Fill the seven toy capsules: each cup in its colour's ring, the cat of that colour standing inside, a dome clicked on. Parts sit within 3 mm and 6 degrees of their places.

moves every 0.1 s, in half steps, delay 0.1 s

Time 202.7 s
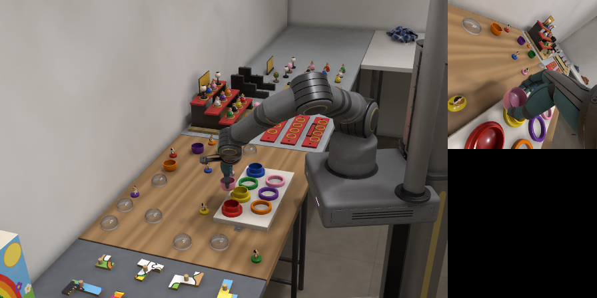C528 R501714601500600499505501600042t513511604i518565605m503565605e550618536

R616500567500548500500
R616502565500546498500
R611506562500544498500
R603512559500542498500
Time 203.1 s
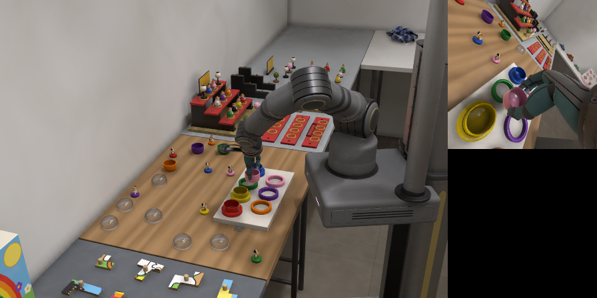C528 R521714612499600500532501595042t513511604i518565605m503565605e549615539

R583522548500536498500
R559530535500528500500
R533524520502518500500
hold
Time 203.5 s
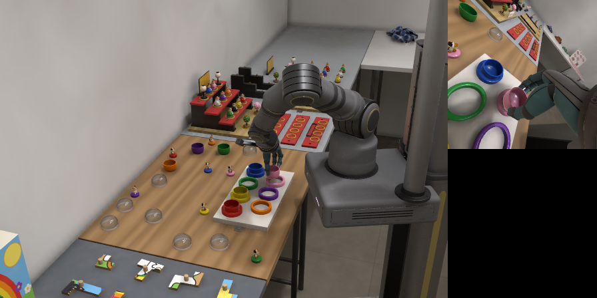C528 R536717621500600500552501585042t513511604i518565605m503565605e544616544

R503504504
hold
hold
hold
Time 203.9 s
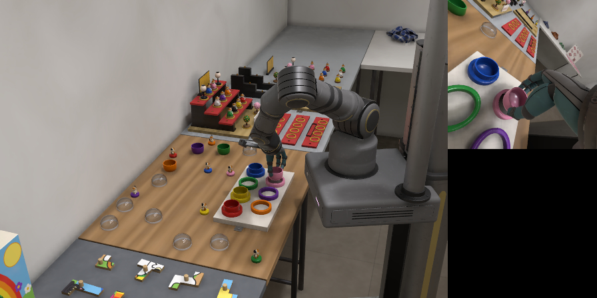C528 R538719622500600500556500583042t513511604i518565605m503565605e542617545

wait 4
R498512502491500489500
R494522503485500480500
R493522505
R493512505495500493500
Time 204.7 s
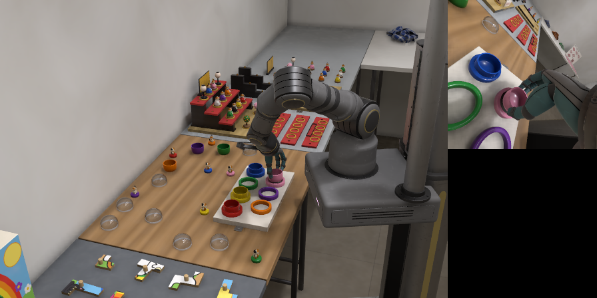C528 R538721622506600495556500583042t513511604i518565605m503565605e540618547

R500506502505500507500
R504508499510500517500
R506510497510500517500
R504510497
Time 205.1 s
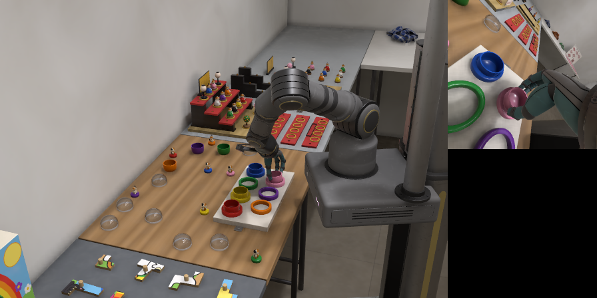C528 R538723622503600498556500583042t513511604i518565605m503565605e539620548

hold
R500504500
hold
hold
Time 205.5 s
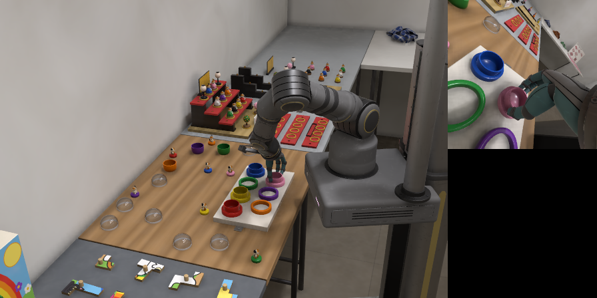C528 R538724622500600499556500583042t513511604i518565605m503565605e539620547

R500500500t500511499i499493499m500496500
R500498500t500504500i500498500m500499500
Rt500499500i500501500m500501500
R500494502t500499500i500501500m500501500
R498482502t500498500i500502500m500502500
R497470506502498500500t500498500i500502500m500503500
R483466524502494500500t500495500i500506500m500506500
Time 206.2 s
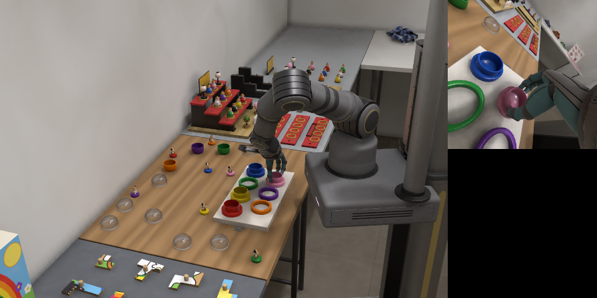C528 R538723622500600500556500583046t513509605i518567605m503567605e540619546

R468470551500488500500t500490500i500511500m500511500
R448480579500482500500t500492500
R436488597500478500500
R429494606500476500500t500499500i499502500
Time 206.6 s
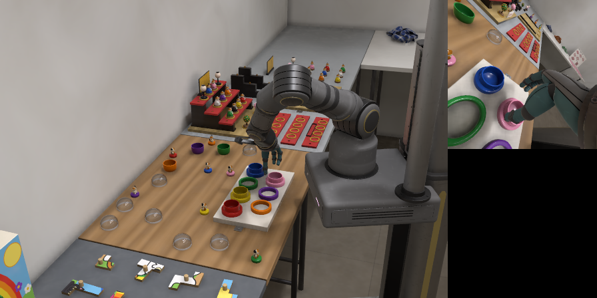C528 R534718629500600500551500586063t513501605i518577606m503577606e539617550

R428498608500474500500
R428500610500474500500
R428500610500474500500
R428500610502474502500
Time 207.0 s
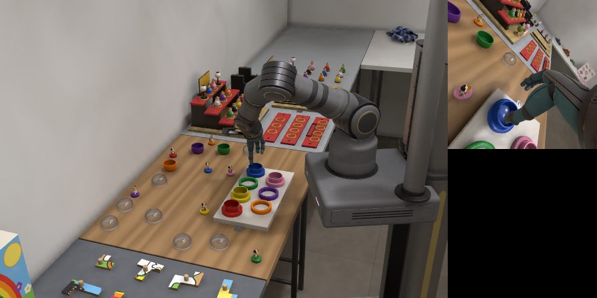C528 R521717646501600499538500593066t513500605i518579606m503579605e532620564

R428500608502474502500
R428500608500474502500
R430500608500476500500
R431506604500476502500
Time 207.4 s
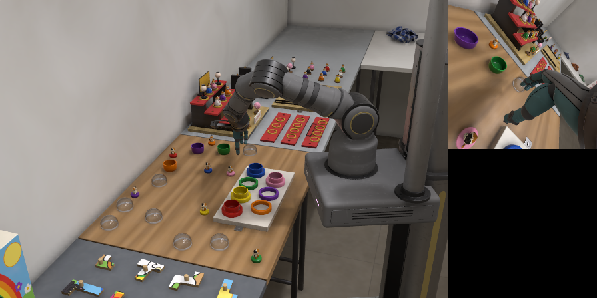C528 R509717665501600500524500597066t513500605i517579606m503579605e528624580

R436512595500478502500
R448522578500480502500
R461528558500484502500
R478524531
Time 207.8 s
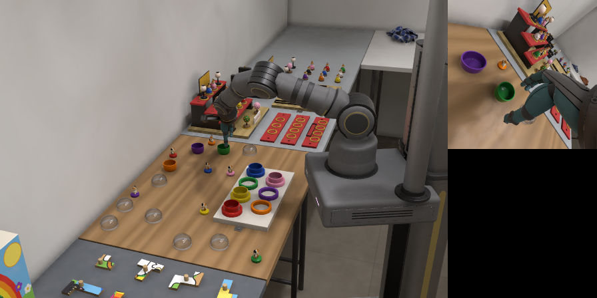C528 R500718680501600500512500599066t513500605i517579606m503579605e528631595

hold
hold
hold
R500500500
